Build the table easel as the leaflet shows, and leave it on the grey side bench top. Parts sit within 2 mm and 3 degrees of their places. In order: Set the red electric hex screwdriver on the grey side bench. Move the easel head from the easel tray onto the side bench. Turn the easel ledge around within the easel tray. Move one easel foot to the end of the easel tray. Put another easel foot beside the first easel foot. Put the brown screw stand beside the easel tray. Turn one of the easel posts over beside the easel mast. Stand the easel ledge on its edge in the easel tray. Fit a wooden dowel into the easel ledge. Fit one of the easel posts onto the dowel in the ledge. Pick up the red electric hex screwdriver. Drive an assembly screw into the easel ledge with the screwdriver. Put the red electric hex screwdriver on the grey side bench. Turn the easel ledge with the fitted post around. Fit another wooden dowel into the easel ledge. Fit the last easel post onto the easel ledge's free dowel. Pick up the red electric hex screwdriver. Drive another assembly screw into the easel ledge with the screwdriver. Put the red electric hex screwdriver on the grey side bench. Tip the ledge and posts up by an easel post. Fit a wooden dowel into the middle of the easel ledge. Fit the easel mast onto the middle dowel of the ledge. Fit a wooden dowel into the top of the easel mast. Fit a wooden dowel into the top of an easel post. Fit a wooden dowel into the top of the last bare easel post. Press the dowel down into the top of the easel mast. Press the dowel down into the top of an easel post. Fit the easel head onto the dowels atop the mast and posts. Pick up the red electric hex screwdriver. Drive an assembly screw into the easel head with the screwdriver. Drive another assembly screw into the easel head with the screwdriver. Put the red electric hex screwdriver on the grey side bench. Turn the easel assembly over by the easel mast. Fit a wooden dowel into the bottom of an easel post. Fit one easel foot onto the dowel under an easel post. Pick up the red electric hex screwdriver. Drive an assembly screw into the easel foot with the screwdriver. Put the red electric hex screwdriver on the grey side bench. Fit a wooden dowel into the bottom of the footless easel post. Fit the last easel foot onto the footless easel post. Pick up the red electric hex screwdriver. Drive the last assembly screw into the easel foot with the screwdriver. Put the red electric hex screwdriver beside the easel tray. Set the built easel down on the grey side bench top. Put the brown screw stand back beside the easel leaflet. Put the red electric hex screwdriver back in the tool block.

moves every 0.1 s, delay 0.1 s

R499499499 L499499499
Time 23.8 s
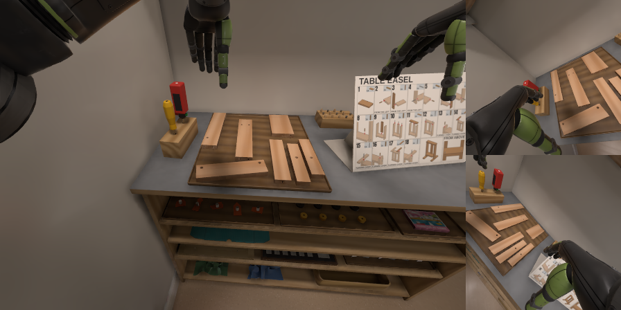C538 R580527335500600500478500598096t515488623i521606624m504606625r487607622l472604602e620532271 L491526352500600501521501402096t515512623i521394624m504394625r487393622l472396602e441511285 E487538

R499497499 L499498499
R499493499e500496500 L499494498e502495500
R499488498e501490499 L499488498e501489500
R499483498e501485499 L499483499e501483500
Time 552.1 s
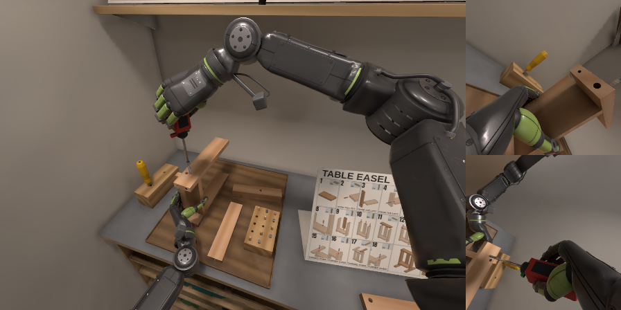C538 R464553353458573554428509431036t515521624i521572625m504571625r487569622l472568609e566533317 L463633362541498591591501459086t515505624i521396625m504412627r487407623l471404607e433632241 E487538

R492499507501502501500
R496499504501502501500
R499499501500501500500
R500498499500500500500
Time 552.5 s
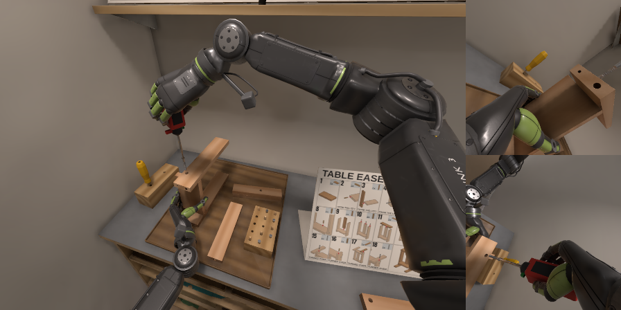C538 R462553356459572555426509433036t515521624i521572625m504571625r487569622l472568609e563533317 L462633362541498591591501459086t515505624i521396625m504412627r487407623l471404607e433632241 E487538

hold
hold
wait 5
R501500499
R501502499
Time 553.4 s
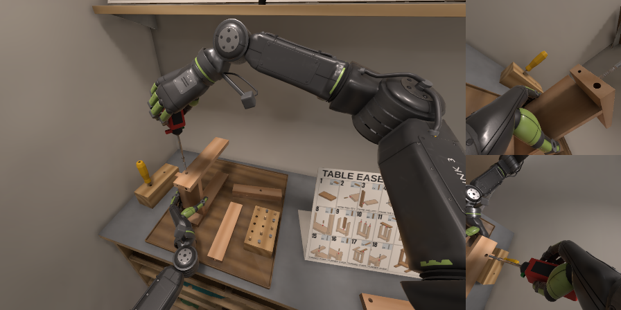C538 R462553356459572555426509433036t515521624i521572625m504571625r487569622l472568609e563533317 L462633362541498591591501459086t515505624i521396625m504412627r487407623l471404607e433632241 E487538

R500503499 Lt497447497l501507502
R500503499500500499500
R500503498 Ll501505502
R499504498 Ll500503501
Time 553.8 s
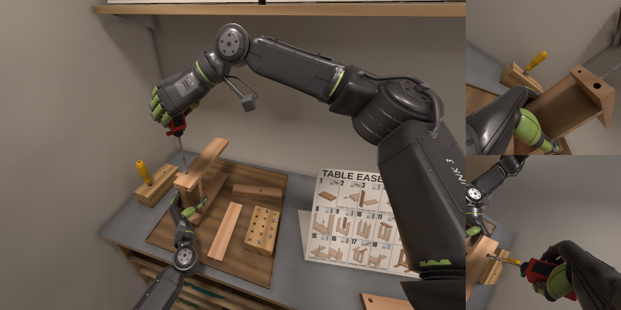C538 R462555357459573555426510433036t515521624i521572625m504571625r487569622l472568609e563534318 L462633362541498591591501459086t515505624i521396625m504412627r487407623l471405607e433632241 E487538

R500504498
R500503499 Ll500507503
R500503499
R500504498
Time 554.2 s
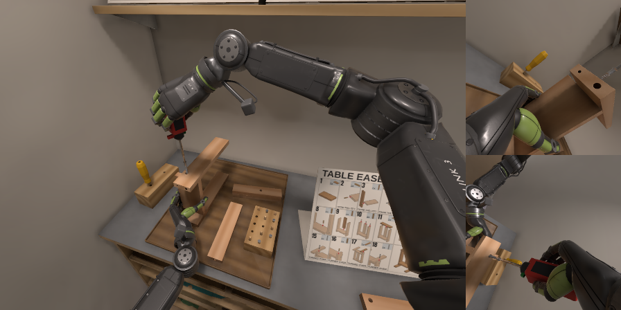C538 R462557357459573555426510433036t515521624i521572625m504571625r487569622l472568609e564535318 L462633362541498591591501459086t515505624i521397625m504412627r487407623l471404607e433632241 E487538

R500498498500500500500
hold
hold
Rt501540484r501493498l501499500
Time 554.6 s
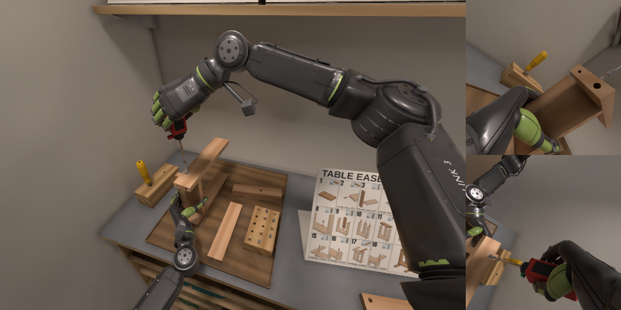C538 R462558357459573555426509433036t515521624i521572625m504571625r487570622l472568609e564535318 L462633362541498591591501459086t515505624i521397625m504412627r487407623l471404607e433632241 E487538

hold
hold
hold
R500493499
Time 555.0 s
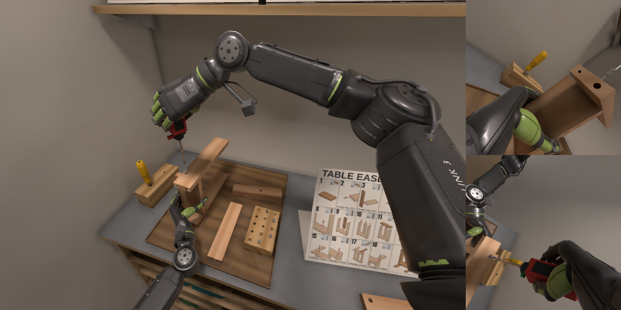C538 R462558356459573555426509433036t515521624i521572625m504571625r487569622l473568610e564535318 L462633362541498591591501459086t515505624i521397625m504412627r487407623l471404607e433632241 E487538

R500489499
R500489498
R500492498
hold
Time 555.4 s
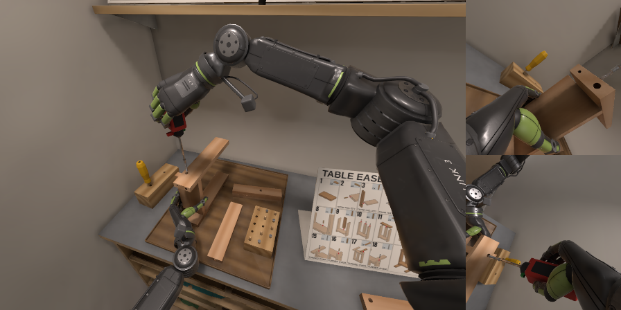C538 R462554356459573555426509433036t515521624i521572625m504571625r487569622l473568610e563534318 L462633362541498591591501459086t515505624i521397625m504412627r487407623l471404607e433632241 E487538

hold
hold
hold
hold
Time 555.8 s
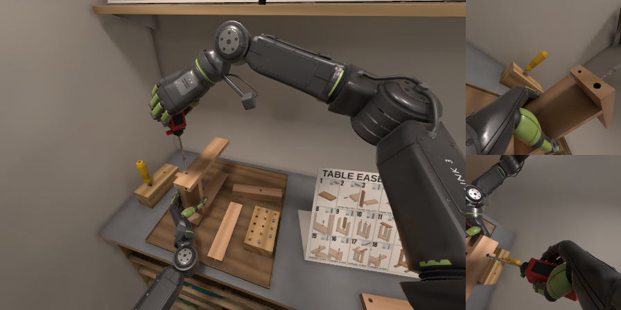C538 R462554357459573555426509433036t515521624i521572625m504571625r487569622l473568610e563534318 L462633362541498591591501459086t515505624i521397625m504412627r487407623l471404607e433632241 E487538

hold
hold
hold
hold
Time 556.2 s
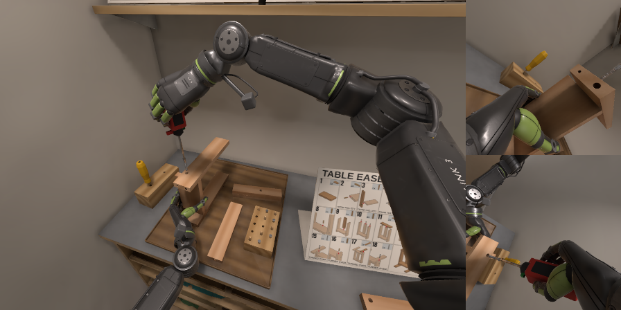C538 R462554357459573555426509433036t515521624i521572625m504571625r487569622l473568610e563534318 L462633362541498591591501459086t515505624i521397625m504412627r487407623l471404607e433632241 E487538

hold
Lt498447497l499507502
hold
Ll499505502
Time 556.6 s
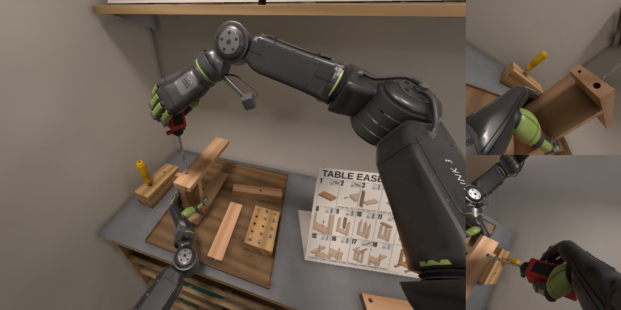C538 R462554357459573555426509433036t515521624i521572625m504571625r487569622l473568610e563534318 L462633362541498591591501459086t515505624i521397625m504412627r487407623l471404607e433632241 E487538

Ll499502501
Rt502540484r500493498l499498500
R499500498
R498502499 Ll500504502
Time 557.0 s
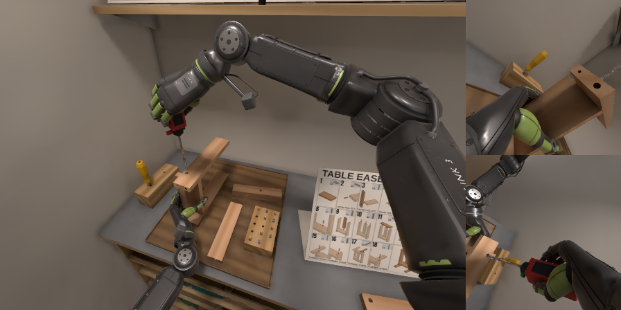C538 R462554357459573555426509433036t515521624i521572625m504571625r487569622l472568610e563534318 L462633362541498591591501459086t515505624i521397625m504411627r487407623l471404606e433632241 E487538

R498504499l500501500
R499504499
R500504498 Li499521504l500506502
R500504498m501489497l501499499
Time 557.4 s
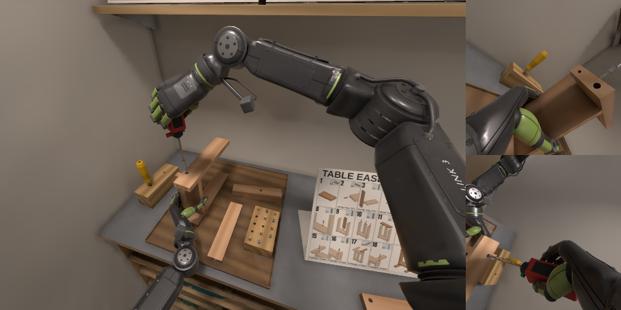C538 R461556357459573555426510433036t515521624i521572625m504571625r487569622l472569610e563535318 L462633362541498591591501459086t515505624i521397625m504411627r487407623l471403606e433632241 E487538

R500504498
R500503499t501540484l500498500 Lt499447497l499503501
R500503499
R500503498
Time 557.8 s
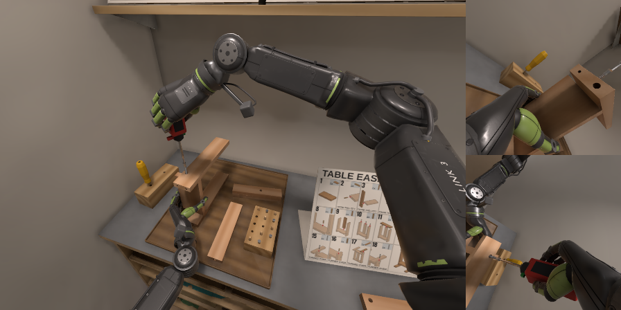C538 R461559357459573555426509433036t515521624i521572625m504571625r487569622l472568609e564537318 L462633362541498591591501459086t515505624i521397625m504411627r487407623l471404606e433632241 E487538

R500504498
R499504498
R499504498
R500504498
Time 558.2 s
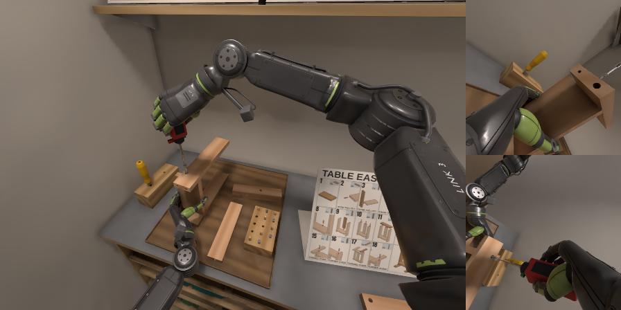C538 R461561357459573555426509433036t515521624i521572625m504571625r487569622l472568609e564538319 L462633362541498591591501459086t515505624i521397625m504411627r487407623l471404606e433632241 E487538

R500504498
R500498498 L500499499500500500500
hold
hold
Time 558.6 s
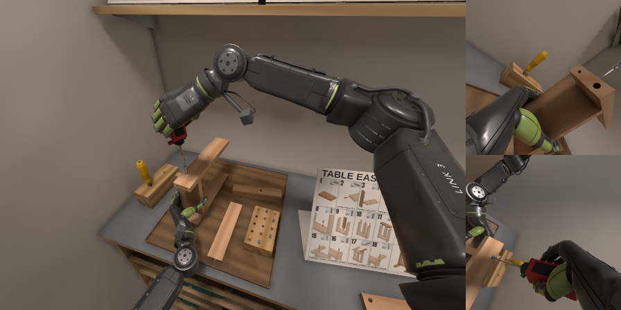C538 R461562357459572555426510433036t515521624i521572625m504571625r487569622l472568610e564538319 L462633362541497591591501459086t515505624i521397625m504411627r487407623l471404606e433632241 E487538

hold
hold
hold
Rt502542483i499476493m500488496l500499500
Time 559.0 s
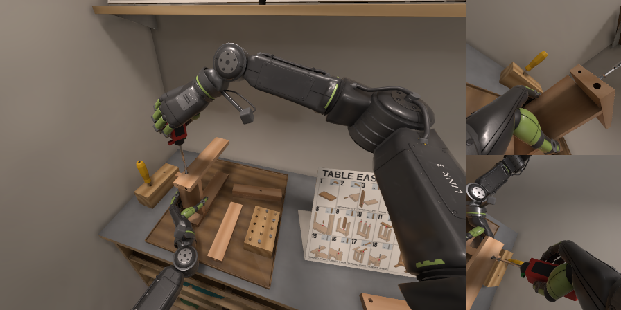C538 R461562357459573555426509433036t514521624i521572625m504571625r487569622l472568610e564538319 L462633362541497591591501459086t515505624i521397625m504411627r487407623l471404606e433632241 E487538

R500500499t506555470i499467488m501483494r501491497
R500503499t507557467i499466486m501482493r501490497
R500505499
R500507499i497467487
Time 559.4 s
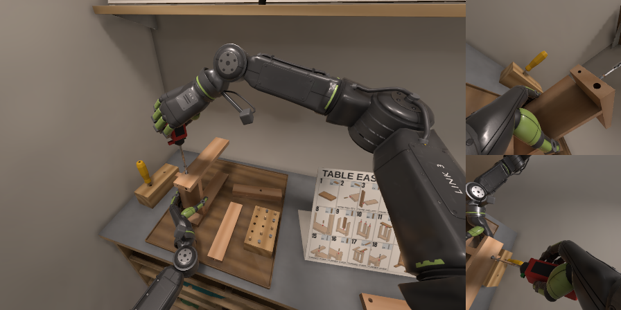C538 R461562357458572556426509433035t514521624i523571625m505571625r487569621l472569610e564539319 L462633362541497591591501459086t515505624i520397625m504411627r487407623l471404606e433632241 E487538

hold
R501507499
R501507500t509558466m500483494l501498499
R501508500
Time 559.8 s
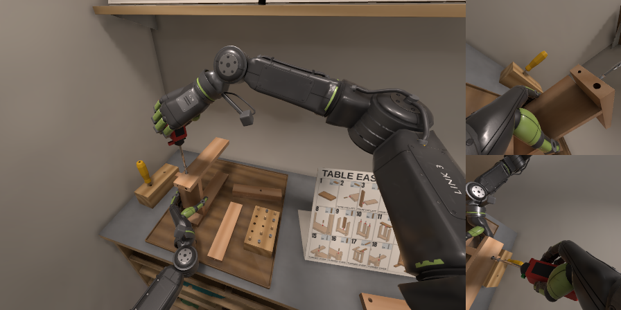C538 R461563357458572556427509433035t512521624i520571625m504571625r487570621l472569609e564539319 L462633362541497591591501459086t515505624i520397625m504411627r487407623l471404606e433632241 E487538

hold
R500508500t510558466l501496500
hold
R500508500
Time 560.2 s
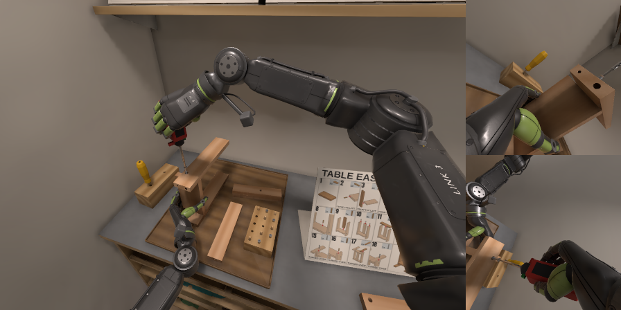C538 R461563357458572555427509433035t512521624i520571625m503571625r487570621l471568609e564540319 L462633362541497591591501459086t515505624i520397625m504411627r487407623l471404606e433632241 E487538

R501508500t511558466l501498500
R501508500
R501508500
R501508500
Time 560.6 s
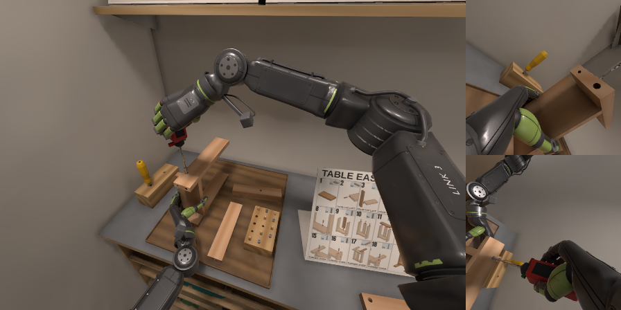C538 R461564357458572555427509432035t512520624i520571625m503571625r487570621l472569610e564540319 L462633362541497591591501459086t515505624i520397625m504411627r487407623l471404606e433632241 E487538

R501508500
R500508500499502498500
R500508500
R501508500
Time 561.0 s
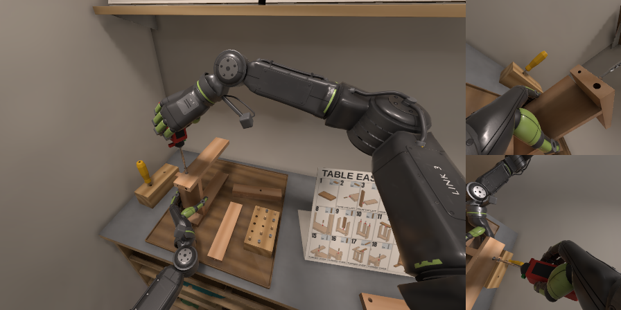C538 R461564357458572555427509433035t512520624i520571625m503570625r487570621l472569610e564540319 L462633362541497591591501459086t515505624i520397625m504411627r487407623l471404606e433632241 E487538

R501508500t512559465r501491497 Li501522504r500509501l500504502
R501508500
R501508500
R501508501 Lr500507500l500507503
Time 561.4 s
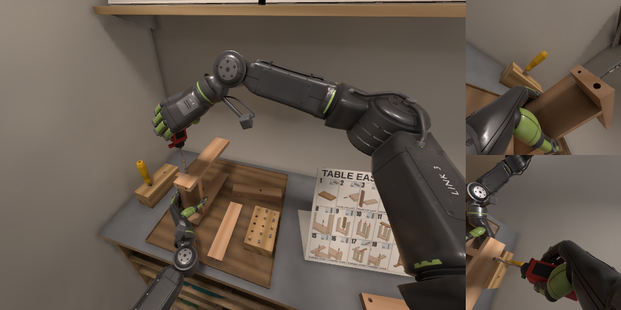C538 R461565357458572555427509432035t511520624i520570625m503570625r487570621l472569610e564541320 L462633362541497591591501459086t515505624i521396625m504411627r487407623l471403606e433632241 E487538

R501508501
R501508500t513559465m501484494r501492498l500498499
R501508500
R501508500
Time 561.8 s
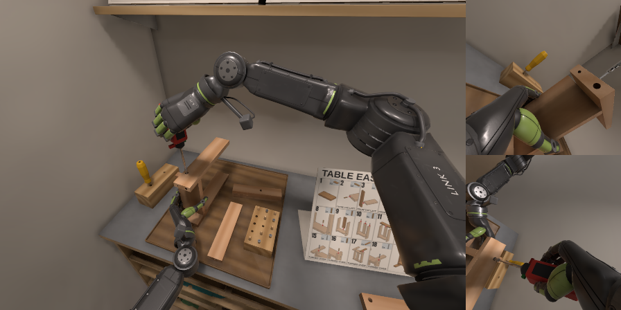C538 R461565357458572555427509432035t511520624i520570625m503570624r487570621l471569609e564541320 L462633362541498591591501459086t515505624i521396625m504411627r487407623l471404607e433632241 E487538

R501508501t514559465i500469488l500496500
R501508501
R501508500
Rt515559464l501500500
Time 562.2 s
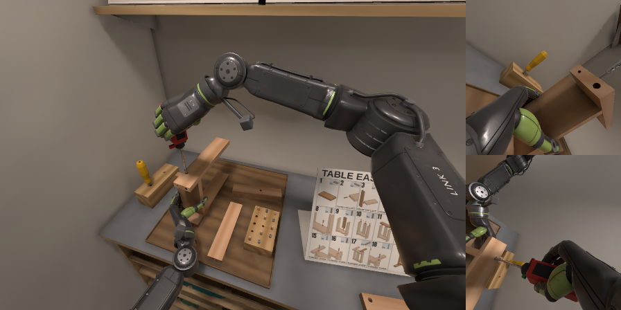C538 R461566357458572555427509432035t511520624i516570624m503570624r487570621l470568609e564541320 L462633362541498591591501459086t515505624i521396625m504411627r487407623l470404607e433632241 E487538

R500508500
hold
R501508500l500498500
R501508500
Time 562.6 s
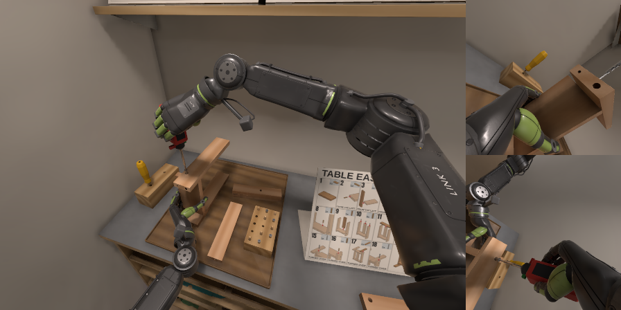C538 R461566357458572555427510432035t511520624i517570624m503570624r487570621l471569609e564541320 L462633362542498591591501458086t515505624i521396625m504411627r487407623l470404607e433632241 E487538

hold
R500508500
R500508500
R500508500t516559464i503469488m501485495l500499500
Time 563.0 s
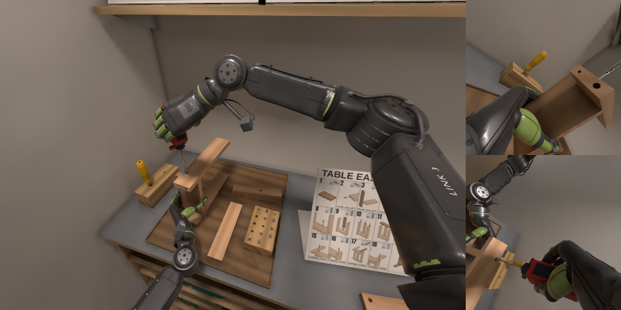C538 R461567357458572555427510432035t511520624i517570624m503570624r487570621l470569609e564542320 L462633362542498591591501458086t515505624i521396625m504411627r487407623l470404607e433632241 E487538

R501508500 Li500522504r501508500
R501508501
R501509501
hold
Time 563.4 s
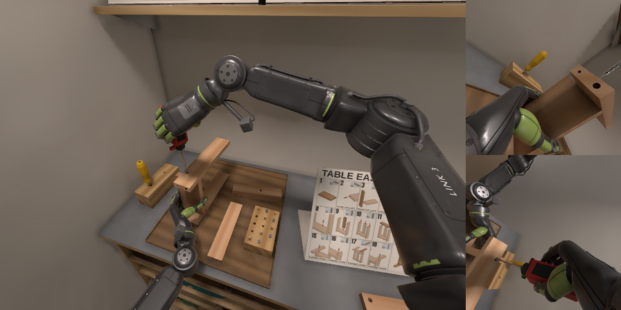C538 R461567357458572555428509432035t512520624i519570624m503570624r487570621l471569609e565542320 L462633362542498591591501458087t515505624i521396625m504411627r487407623l470404607e433632241 E487538

hold
hold
R501509501
hold
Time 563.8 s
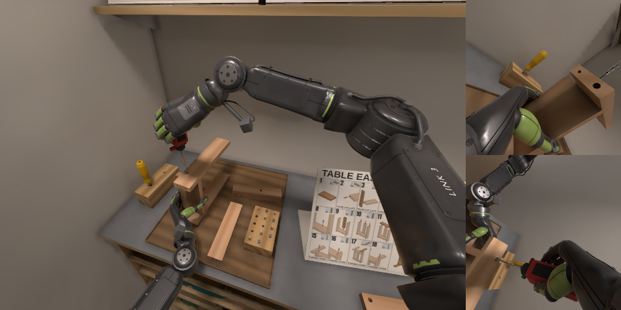C538 R461567357457572555428509432035t512520624i519570624m503570624r487570621l471569609e565542320 L462633362542497591591501458087t515505624i521396625m504411627r487407623l470404607e432632241 E487538

hold
R501508500
R501509500t516560463i501470489r500493499
hold
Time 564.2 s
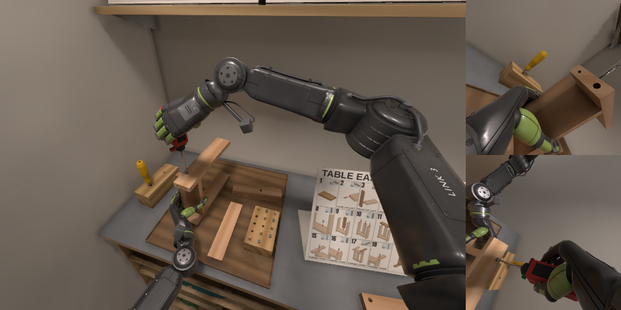C538 R461568356457572555428509431035t511520624i519570624m503570624r487570621l471569609e565542320 L462633362542497591591501458087t515505624i521396625m504411627r487407623l470404607e432632241 E487538

hold
hold
R501509501
R501509501
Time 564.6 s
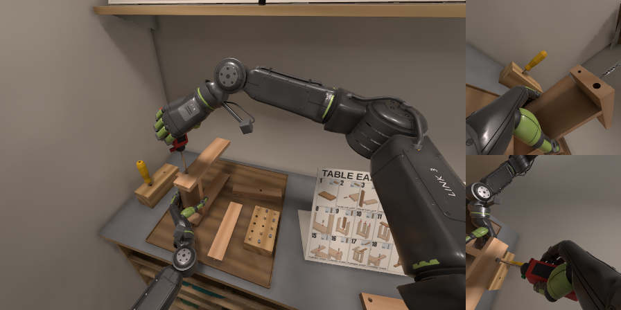C538 R461568357458572555427509432035t512520624i520570625m503570624r486570621l471569609e565542320 L462633362543497590590501457087t515505624i521396625m504411627r487407623l470404607e432632241 E487538

hold
R501509501t517560463m501486496r500492498
hold
hold
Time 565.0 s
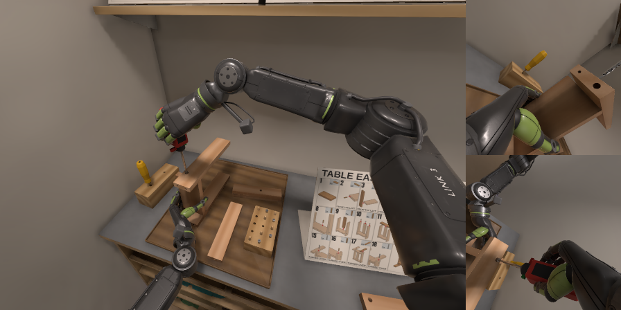C538 R461568357457572555428509431035t512520624i520570624m503570624r486570621l471569609e565543320 L462633362543497590590501457087t515505624i521396625m504411627r487407623l470404607e432632241 E487538

R501509501
R501509501
hold
hold
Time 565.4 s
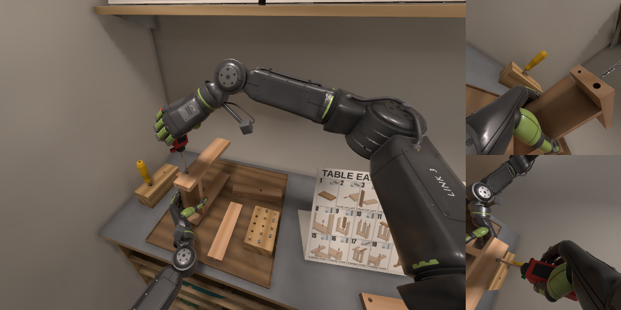C538 R461568357457572555428509431035t512520624i520570624m503570624r486570621l471569609e565543320 L462633362543497590590501457087t515505624i521396625m504411627r487407623l470404607e432632241 E487538

hold
Rt518560462i500471489
hold
hold
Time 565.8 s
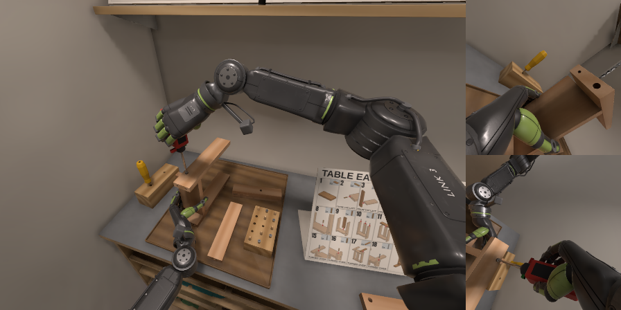C538 R461568356457572555428509431035t514519625i524569624m504570624r486570621l471569609e565543320 L462633362543497590590501457087t515505624i521397625m504411627r487407623l470404607e432632241 E487538

R501509501i496473491
hold
hold
Ri496472490l501499500
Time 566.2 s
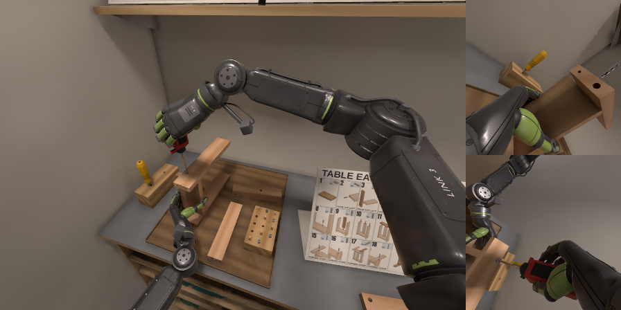C538 R461569356457572554428509431035t514519625i524569625m504570624r486570621l470569609e565543320 L462633362543497590590501457087t515505624i521396625m504411627r487407623l470404607e432632241 E487538

R501508501
R501508501l502498499
R501508501
R501508501l502496499 Lm500514497l501506502
